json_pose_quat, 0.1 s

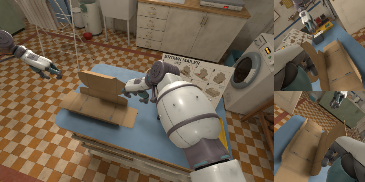R 786 -206 181, 8 -6 -99, 13 99 -5, 27, tips 24 25 133, 25 92 135, 8 54 93. L 773 268 191, 9 -15 -99, -14 98 -16, 28, tips 24 -24 134, 25 -91 135, 9 -55 92. Base. Camera 422 -292 730, 60 14 -79, 28 -96 5
{"right": {"position": [0.786, -0.206, 0.181], "rotation": [0.041, 0.066, 0.997, -0.029], "gripper": 0.027, "thumb": [0.024, 0.025, 0.133], "index": [0.025, 0.092, 0.135], "middle": [0.008, 0.054, 0.093]}, "left": {"position": [0.773, 0.268, 0.191], "rotation": [0.039, -0.074, 0.993, -0.077], "gripper": 0.028, "thumb": [0.024, -0.024, 0.134], "index": [0.025, -0.091, 0.135], "middle": [0.009, -0.055, 0.092]}, "base": [0.000, 0.000, 0.000]}

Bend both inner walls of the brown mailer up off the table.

{"right": {"position": [0.792, -0.207, 0.176], "rotation": [0.038, 0.066, 0.997, -0.028], "gripper": 0.028, "thumb": [0.023, 0.025, 0.133], "index": [0.024, 0.091, 0.135]}, "left": {"position": [0.779, 0.267, 0.187], "rotation": [0.036, -0.074, 0.994, -0.076], "gripper": 0.029, "index": [0.024, -0.091, 0.135], "middle": [0.009, -0.055, 0.093]}, "base": [-0.020, 0.008, -0.006]}
